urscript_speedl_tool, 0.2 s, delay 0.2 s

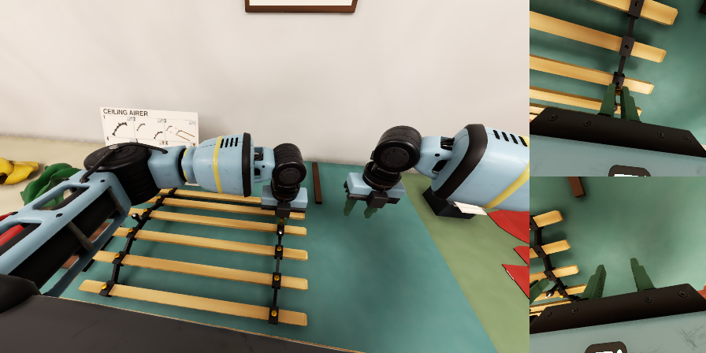R 254 405 281, 0 100 0, 99 0 -13, 44. L 49 449 283, 1 100 -1, 99 -1 -11, 11. Base. Head 8 44. Camera 563, 0 69 72, 100 0 0

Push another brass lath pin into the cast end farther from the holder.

speedl(in_tool([0.000, 0.000, 0.000, 0.00, 0.00, 0.00]), a=5) # right
rq_move(152) # right
speedl(in_tool([0.000, -0.002, 0.046, 0.00, 0.00, 0.00]), a=5) # left
rq_move(255) # left
set_base([0.000, 0.000, 0.00])
set_head([0.00, 0.00])
